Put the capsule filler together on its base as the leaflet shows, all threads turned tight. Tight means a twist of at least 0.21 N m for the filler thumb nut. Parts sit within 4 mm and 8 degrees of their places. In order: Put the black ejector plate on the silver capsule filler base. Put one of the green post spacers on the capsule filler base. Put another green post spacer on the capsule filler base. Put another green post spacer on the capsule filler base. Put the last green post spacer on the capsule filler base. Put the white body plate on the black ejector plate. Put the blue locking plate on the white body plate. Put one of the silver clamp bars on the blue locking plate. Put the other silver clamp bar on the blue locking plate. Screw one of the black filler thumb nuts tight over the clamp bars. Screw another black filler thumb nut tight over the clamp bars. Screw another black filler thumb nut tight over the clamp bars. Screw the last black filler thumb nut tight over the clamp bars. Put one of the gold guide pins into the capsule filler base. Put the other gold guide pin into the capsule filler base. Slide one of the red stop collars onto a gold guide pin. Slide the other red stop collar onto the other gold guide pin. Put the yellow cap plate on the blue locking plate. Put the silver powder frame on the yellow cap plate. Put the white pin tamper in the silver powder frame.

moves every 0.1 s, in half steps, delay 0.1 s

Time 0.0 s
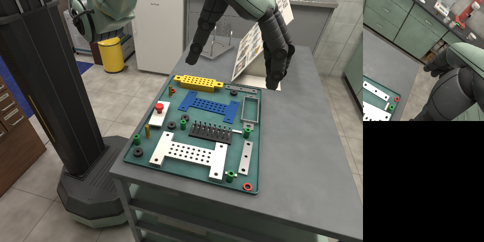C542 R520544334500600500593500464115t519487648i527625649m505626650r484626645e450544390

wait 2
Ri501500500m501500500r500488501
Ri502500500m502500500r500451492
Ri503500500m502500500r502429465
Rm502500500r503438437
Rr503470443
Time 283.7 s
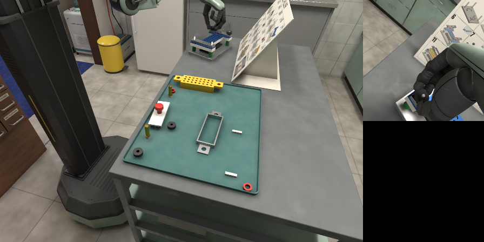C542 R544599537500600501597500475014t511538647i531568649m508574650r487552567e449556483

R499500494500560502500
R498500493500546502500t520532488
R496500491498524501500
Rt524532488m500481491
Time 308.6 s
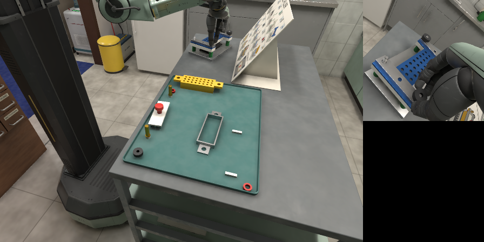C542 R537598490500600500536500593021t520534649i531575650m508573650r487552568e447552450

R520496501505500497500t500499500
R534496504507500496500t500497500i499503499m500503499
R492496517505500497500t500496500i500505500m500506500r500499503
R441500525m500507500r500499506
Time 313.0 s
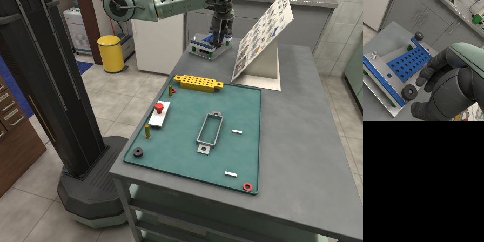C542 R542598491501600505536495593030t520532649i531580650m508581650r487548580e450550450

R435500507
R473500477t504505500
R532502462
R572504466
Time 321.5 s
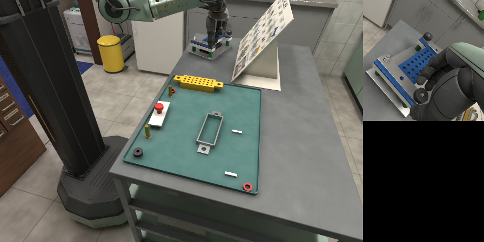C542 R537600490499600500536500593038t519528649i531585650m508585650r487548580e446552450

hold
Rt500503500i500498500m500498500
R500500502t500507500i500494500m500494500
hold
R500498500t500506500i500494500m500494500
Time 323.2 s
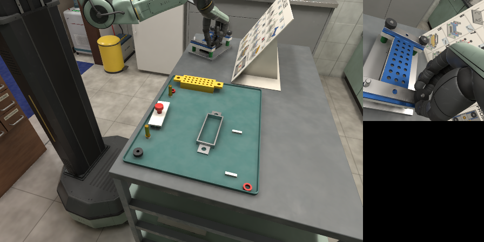C542 R537599491499600501586501550017t513537648i530571650m509575650r487549573e432557452

R500500498500542500500
R500500498498528500500t515535486i498486494m497480490r500501497
R500500498498522500500
R500500498500520502500
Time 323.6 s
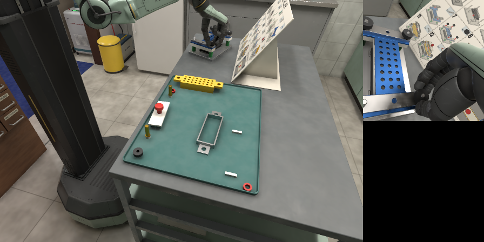C542 R537600491500600500597500524016t513537648i531571650m509574650r487550570e428558453

R502498500500520502500t514534487i496484494m498482491r500501498
R502498500498522500500
R501498502498536500500
R500498500500550500500
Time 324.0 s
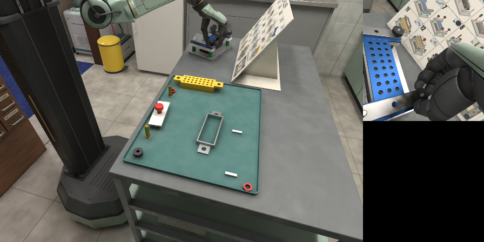C542 R537600490500600500600500507016t516537648i531573650m508573650r487551568e428558454

R502500500500558500500t514534487m499483492r500501500
R502500500500560500500
R500498502500558500500
R500498502500554502500t518535486
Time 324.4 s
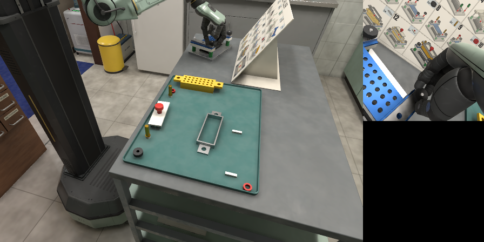C542 R537600490500600501594500466016t513537648i531572650m508572650r487551567e430557458

R501498504500536500500
R500500502500500500500t521534486i496482493m499488494
Rt524534486
hold
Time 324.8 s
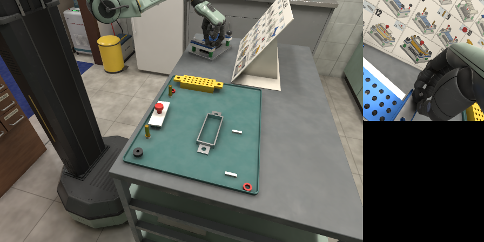C542 R537600490500600500588500453013t511539647i531573650m507569648r487552567e433556461

Ri496480492m500490495
hold
Rt521533487
Rt512516496i498491497m500495498
Rt500499500i501500500m500499500
Ri500501500m500501500
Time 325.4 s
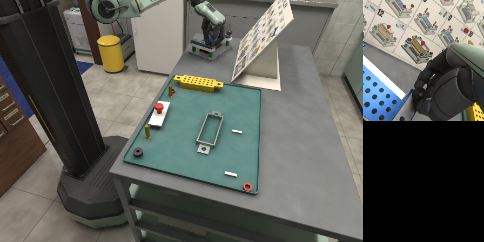C542 R537600490500600500588500453013t511539647i531573650m506568648r487552567e433556460

hold
Rt501500500i499501500m500501500
Rt501499500i500502500m500501500
Rt502495500i500505500m500506500r500499501
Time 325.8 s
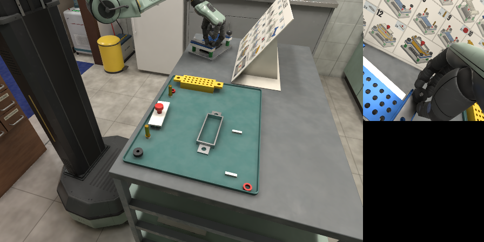C542 R537600490500600501588500452017t510537648i531575650m506570649r487552567e433556460

Rt506491500i499509499m501512500r500498506
Rt509489501i499509500m502515501
Rt511491501i500504500m502509501r500499507
Rt512494501m501503501r500499506
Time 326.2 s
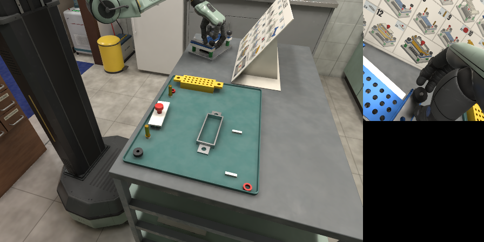C542 R537600490500600501588501452037t513528648i530584650m508583649r487550573e433556460

Rt512497501r500499506
Rt513499501m500499500
Rt513501501
Rt513502501
Rt514502501
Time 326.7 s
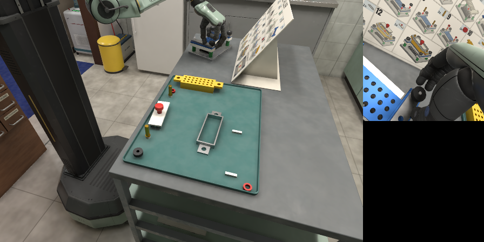C542 R536600489499600500588501453040t516525648i531584650m508584650r487548580e433556460

Rt513500501i500501500m500501500
Rt513502500
R504500507t513503500
R504490507t514503500
R504478507t514504500
R504470507t511503500
R500474500t494501500
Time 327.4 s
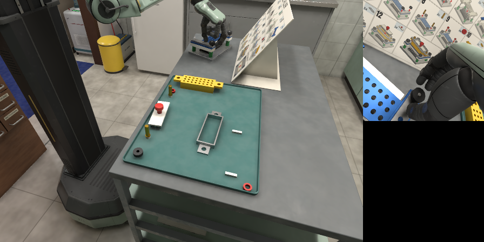C542 R537597490500600501588501453038t528527649i531585650m508585650r487548580e433556461

R499480498t490499500
R499490496500500498500
hold
hold
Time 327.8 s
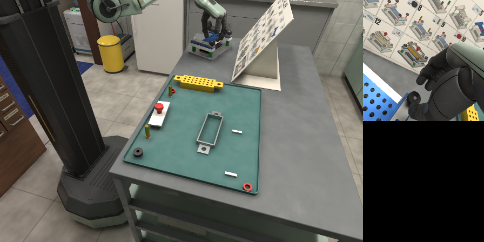C542 R537593490500600501588500453038t521528649i531585650m508585650r487548580e434556461

R501504502t499500500
R501514504498500501500
R501524506
R501528504
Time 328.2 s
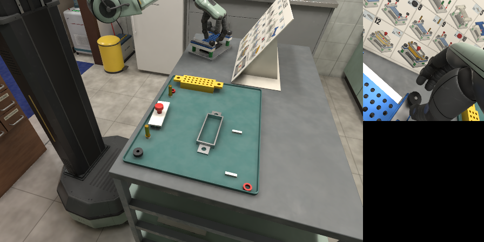C542 R537594490500600500588500452038t520528649i531585650m508585650r487548580e434556461

R500524502
R498514500
R500504500500500500500
hold
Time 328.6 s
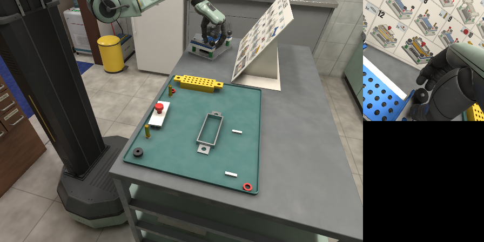C542 R537599491500600500588500452038t520528649i531585650m508585650r487548580e434556461

hold
R500502498500472500500
R500500498500444500500
R499500496500434500500
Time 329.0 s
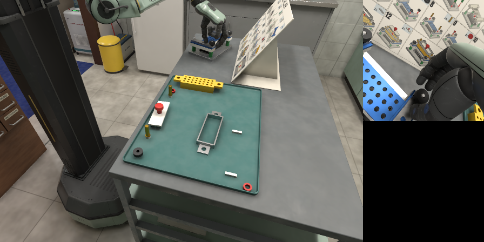C542 R537599491499600500594500466038t520528649i531585650m508585650r487548580e433556460

R500500498500436498500
R500500498500438498500
R500500500500438500500
R502500500500440500500
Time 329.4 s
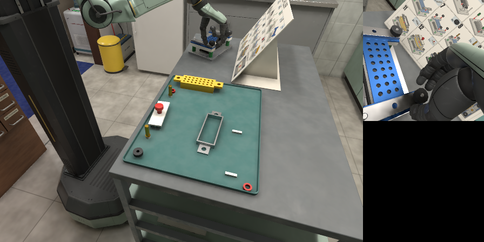C542 R537599491500600499599501513038t520528649i531585650m508585650r487548580e428558455

R502498500502440499500
R500498498502452499500
R500498498502476500500
hold
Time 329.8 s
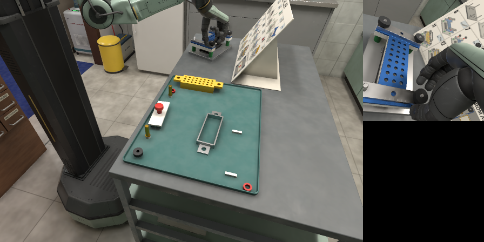C542 R537599491501600499587500550038t520528649i531585650m508585650r487548580e431557452

hold
hold
Rt500504500i500496500m500497500
Rt500505500i500495500m500495500
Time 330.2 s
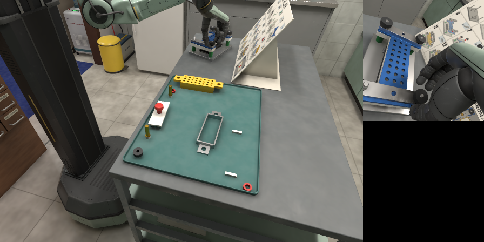C542 R537599491500600500586500550038t520528649i531585650m508585650r487548580e431557452

R500502500t500505500i500495500
Rt500505500i500494500m500495500
Rt500505500i500495500m500495500
Rt500499500i500494500m500495500
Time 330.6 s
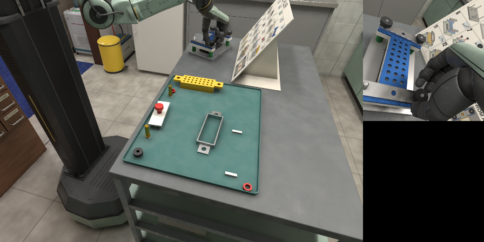C542 R537599491500600500586500550026t520533649i531578650m508579650r487548580e431557452

Ri500494500m500495500
Ri500494500m500495500
Ri500494500m500495500
Rt500506499i499497499m500498499
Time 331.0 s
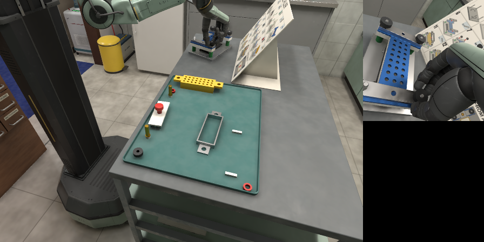C542 R537599491500600500587500550022t520531649i531572651m508573650r487548580e431557452

Rt501519495i498492497m499493497r500500498
Rt503531490i497487495m499488494r500500496
Rt504535487i497483493m499485493
R500498498t503534488i497482493m499484493r500500496
Rr500500497
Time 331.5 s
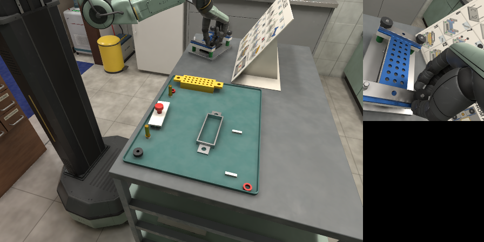C542 R537599491500600500587500550017t520535648i531571650m508572649r487549576e431557452

Rr500500497
Rr500501497
R500500498
R500500498500508500500m500484492r500501497
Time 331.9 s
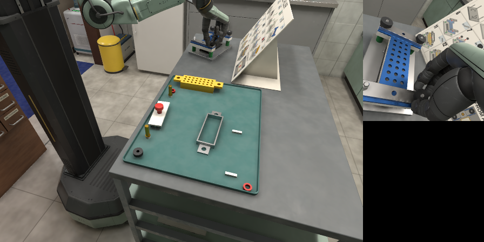C542 R537599491500600500587500550017t520536649i531570650m507572650r487549572e431557452

R500500498500526500500
R500500500498538500500r500501497
R500500500498542500500
R500500498500544500500
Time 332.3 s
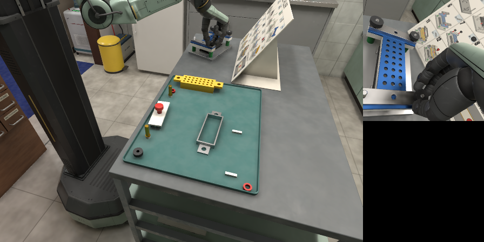C542 R537599491500600499594500535016t518536648i531569650m508573650r487550569e429558453

R501500496500544500500i497485494r500501499
R501500496500534500500
R500498498500518500500t511532488i496486494m499482492
hold
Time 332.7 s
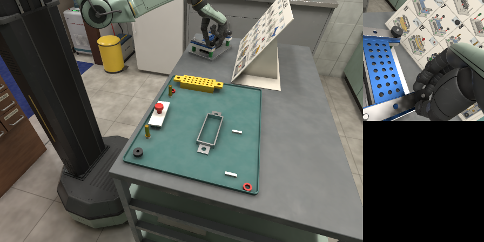C542 R537600491500600500600500505014t513537648i532567649m508573650r487551568e428558454

Rt513531488m499481491
R501498496
R501498496498512500500t515532488i496486494
R501498496498538500500
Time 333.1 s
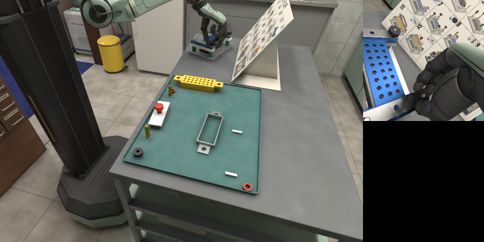C542 R537600491500600500600500502014t513537648i532568649m507573650r487551568e428558455

R501498494500544500500
R501498494500526500500
Rt516532488i496485494
hold
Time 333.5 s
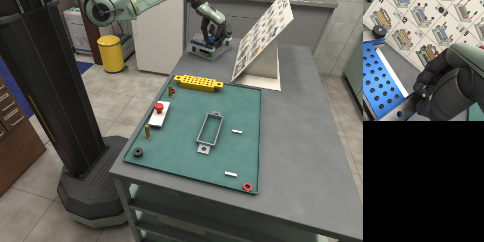C542 R537600491500600500598499480014t512537648i531567649m507573650r487551568e429557457

Rt518532488
R500500498500500500500
Rt519532487
hold
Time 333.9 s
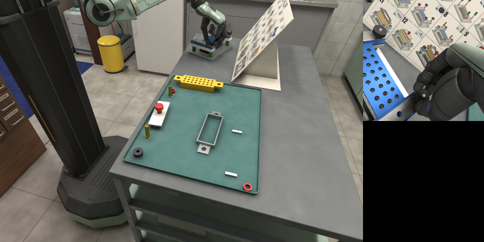C542 R537600491501600499598499481014t512537648i531568649m507573650r487551568e429557457

hold
R500500500500500500500t520533487i496484493
hold
Rt521533487
hold
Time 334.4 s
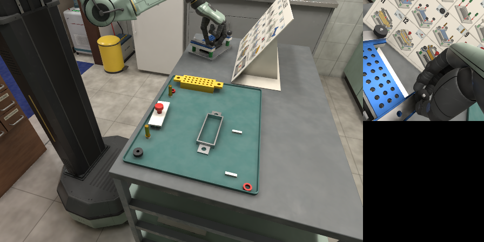C542 R537600491501600499598499482014t513537648i531568649m507573650r487551568e429557457

Rt515526491i497488495m500485493
Rt506509498i499496498m500495498
Rt500499500i500501500m499500500
Rm499500500
Rt500499500i500501500m500501500
Ri500501500
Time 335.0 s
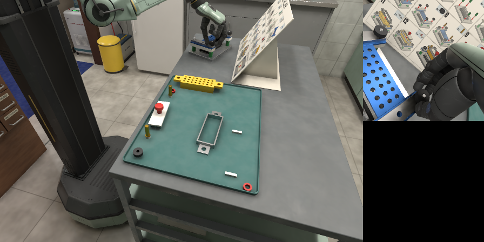C542 R537600491501600499598499482018t512535648i532569650m507575650r487551568e429557457

Rt501498500i500503500m500503500
Rt503494500i500510500m500507499r500499503
Rt506491500i500516499m501511499r500498507
Rt505495501i499514500m501507500r500497508
Rt504499501i499506501m501502501r500498508
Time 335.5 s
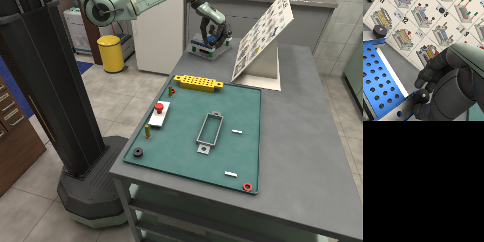C542 R537600491501600499598499481031t515530648i532578649m507582649r487550570e429557457

Ri499500501r500499505
Rt503502500r500500504
Rt503502500
hold
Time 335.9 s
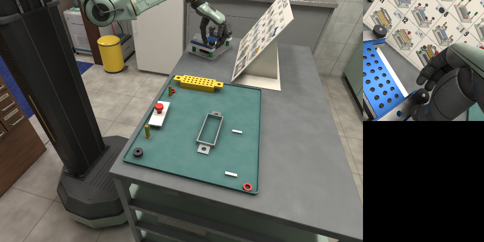C542 R537600491501600499598499481038t517527649i531584650m508584650r487548579e429557457

Rt504503500
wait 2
R502496499500504500500t505503500
R501492496
R501480496502504500500t504504500
R499470494501502502500t501502500
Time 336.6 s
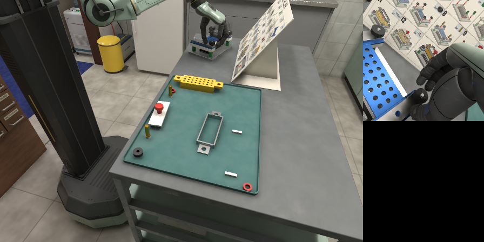C542 R537599491500600499598499480037t520528649i531584650m508584650r487548580e430557457

R492464482500498502500t498499500
R484462465500494500500t497498500
R473472442500490500500
R464484421500488500500
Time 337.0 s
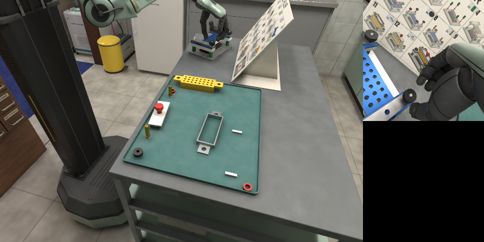C542 R536591487500600500598500481035t521529649i531584650m508584650r487548580e429558456

R459490408500486500500
R456492401500486502500
R454492400500486502500
R454494400500484500500
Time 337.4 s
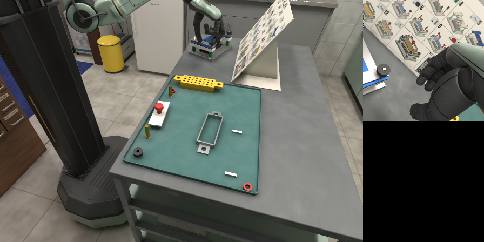C542 R527588467500600500600500491036t519529649i531584650m508584650r487548580e417560448

R454496400498484500500
R454496400498486501500
R455496405500486502500
R459498408500486502500
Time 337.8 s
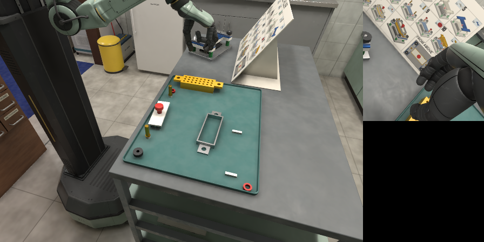C542 R516587445500600500600500503036t519529649i531584650m508584650r487548580e406561446

R460502410498486501500
R460502408498486501500
R459502408498486501500
R459504406500486502500
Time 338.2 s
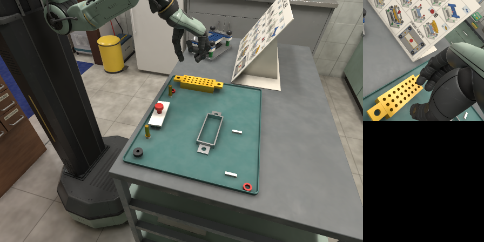C542 R507587425500600500599500515036t519529649i531584650m508584650r487548580e404561447

R458506403500486502500
R456508401499486504500
R457508399497486503500
R457510399497486503500
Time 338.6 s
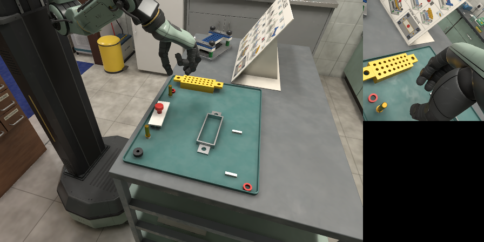C542 R497588404501600501597499526036t519529649i531584650m508584650r487548580e408561444

R455512398500484502500
R455514398500484502500
R457514399499486504500
R456514401499486504500
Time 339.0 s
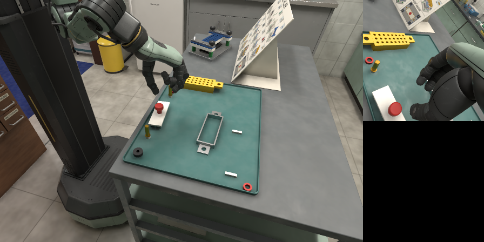C542 R487590382501600500593499537036t519529649i531584650m508584650r487548580e414560433

R456516401499484504500
R458516403499484504500
R462514411498486501500
R465516422498488501500
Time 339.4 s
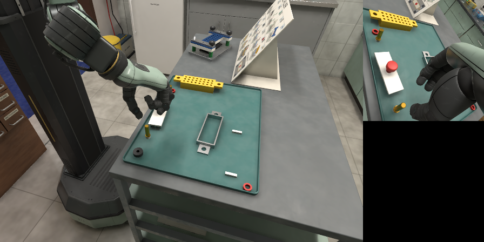C542 R477594360500600501588500548036t519529649i531584650m508584650r487548580e419556417

R475518442499492504500
R484520465499496504500
R492518484498498501500
hold
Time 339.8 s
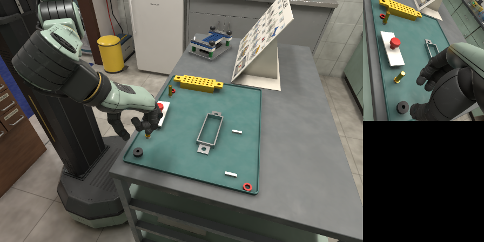C542 R471598347499600500584500554036t519529649i531584650m508584650r487548580e420552406

hold
R502500500
hold
R500508500
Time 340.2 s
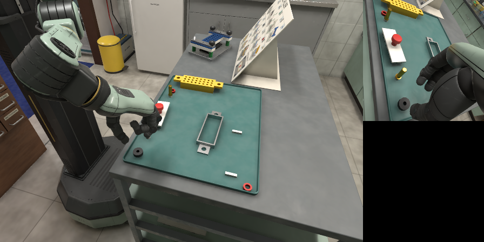C542 R471599346499600500584501554036t519529649i531584650m508584650r487548580e420552406

R500522500500498500500
R500538502
R499550504500496498500
R499556504
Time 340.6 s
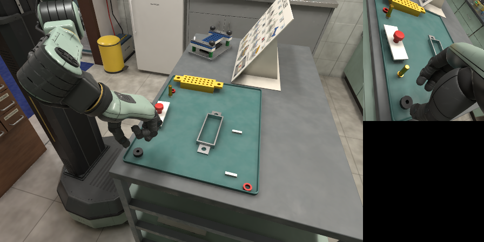C542 R471604346499600500584501555036t519529649i531584650m508584650r487548580e420552406

R500550502
R500538502
R500526502
R502516500
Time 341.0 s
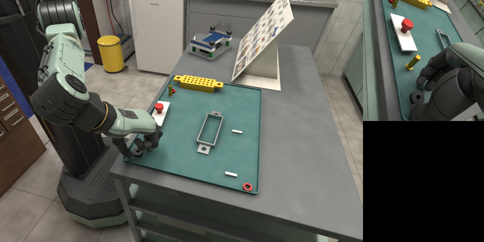C542 R471615347500600500583500556036t519529649i531584650m508584650r487548580e420552406

hold
R500504500500498500500
hold
Rm500500499
